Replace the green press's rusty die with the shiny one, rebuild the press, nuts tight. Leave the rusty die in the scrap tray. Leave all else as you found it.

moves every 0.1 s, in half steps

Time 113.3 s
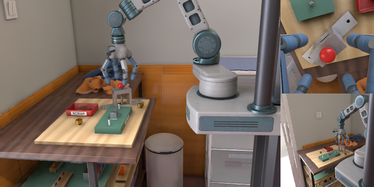C518 R474591579500600500464500593094t500443658i557500657m500556658r443500658e538492568

R500568500
R500558500
R500542500
R500522500
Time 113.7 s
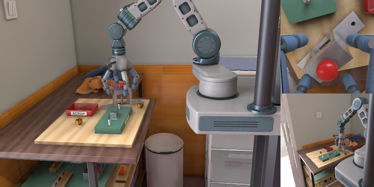C518 R474603579500600500464500593094t500443658i557500657m500556658r443500658e532495569

hold
hold
Rt500506500i494500500m500494500r506500500
Rt500512500i488500500m500488500r512500500
R500502500t500512500i488500500m500488500r512500500
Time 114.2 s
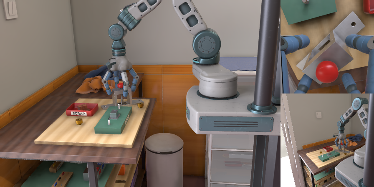C518 R474603579500600500464500593084t500449658i553500657m500552658r448500658e532495569

Rt500512500i488500500m500488500r512500500
Rt500513500m500487500r500500499
Rt500513500i501500500m500487500r499500500
Rt500513500m500487500
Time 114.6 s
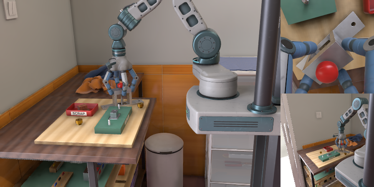C518 R474603579500600500464500593053t500465658i547500658m500537658r450500658e531495569

Ri498500500m500491500r501500500
Rt500505497i485500497m500491496r513500497
Rt500514492i468500490m500477488r531500491
Rt500523486i455500480m500464477r545500481
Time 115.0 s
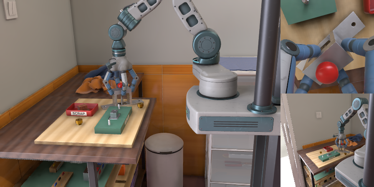C518 R474603579500600500464500593039t500471657i546500658m500529657r452500657e531495570

Rt500524486i454500478m500463476r546500479
Rt500523487m500464477
hold
Rt500522488
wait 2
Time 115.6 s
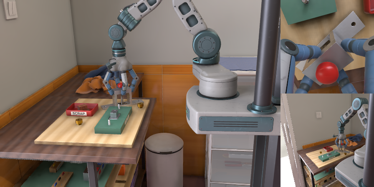C518 R474603579500600500464500593037t500472655i545500657m500529656r453500657e531495569

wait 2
R501496498
hold
R500496500
hold
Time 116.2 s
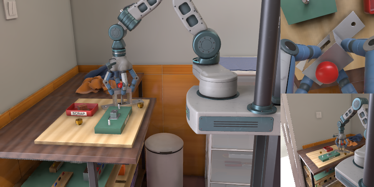C518 R474603579500600500464500593037t500472655i545500657m500529656r453500657e531495569

hold
hold
R501476498
R499452494500498500500
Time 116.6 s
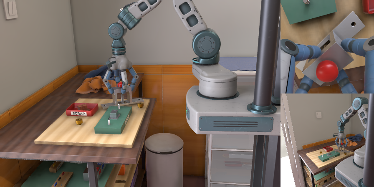C518 R474600579500600500464500593037t500472655i545500657m500529656r453500657e532495569

R497430475500484500500
R495418451501468498500
R491428426500454500500t500521489i454500478m499464477r546500479
R488446410500444500500
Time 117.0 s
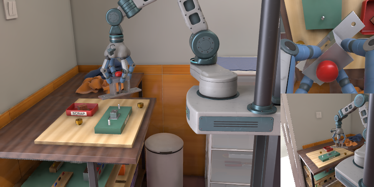C518 R473586567500600500441500581037t500472655i545500657m500529656r453500657e538490565

R488464403500438500500
R488474400500438500500
R491486403500438500500m499464477
R488496406500440500500m499464477e479510474
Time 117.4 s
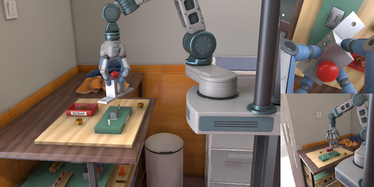C518 R471582546500600500411500545037t500472655i545500657m500528656r453500657e537489559

R490504414500446500500m499464477
R492512428500454500500m499464477
R493518452498470499500t500521490m499464478
R497522475498484499500m499464478
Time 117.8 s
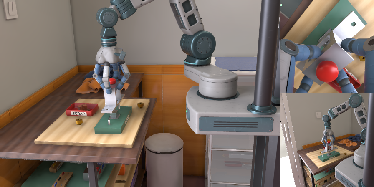C518 R469585533500600500402500518037t500472655i545500657m500528656r453500657e532491554

R500514493m498464478
Rm498464478
Rm498464478
Rm498464478
R500498500i454500477m498465478
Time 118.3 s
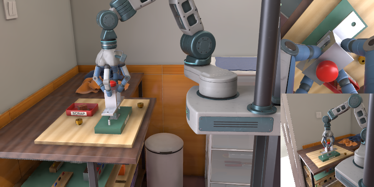C518 R469587532500600500401500517037t500472655i545500657m500528656r453500657e531491553

R500510500m498465478
R501522498500498500500m498465478
R501522498m498465478
R500514500m498465478
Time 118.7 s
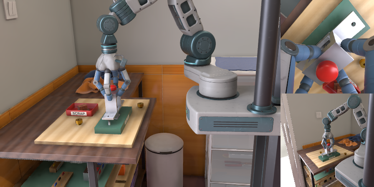C518 R469591532500600500401500516037t500472655i545500657m500528656r453500657e529492553

R500508500m498465478
R500508500t500520490m498465478
R500514500m498465478
R502518501m498465478
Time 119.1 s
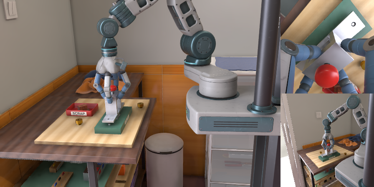C518 R469594532500600500401500516037t500472655i545500657m500528656r453500657e528493552

R502518501m498465478
R500516500m498465478
R500510500i454499477m498465478r546499479
R500504500i454499477m498465478r546499479
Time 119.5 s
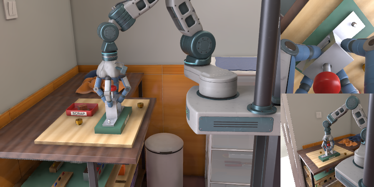C518 R469597532500600500401500516037t500472655i545500657m500528656r453500657e526494552

Ri454499477m498465478r546499479
Rt500520491i454499477m498465478r546499479
R500500500t500515493i464499485m498472485r536499486
Rt500505498i487500497m499490496r513500497
Rt500499500i501500500m500501500r499500500
Rt500497500i503500500m500503500r497500500
Rt500495500i505500500m500505500r495500500
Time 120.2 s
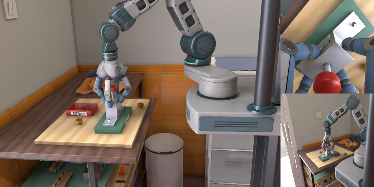C518 R469597532500600500401500516043t500469656i548500657m500531657r450500657e526493552

Rt500476501i517500500m500525500r483500500
Rt500474501i519500500m500527500r481500500
Rt500481501i511500500m500520500r489500500
Ri499500500m500509500r501500500
